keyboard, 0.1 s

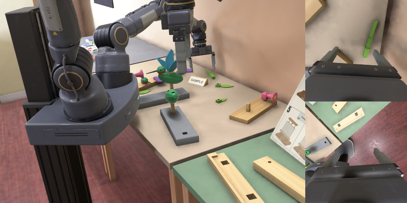R 51 233 784, 0 100 0, -17 0 -98, 110. L 212 586 1773, 3 97 -26, 99 0 12, 110. Base. Camera 633, -4 39 92, 99 10 0

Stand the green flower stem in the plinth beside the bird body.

L> f6 s2
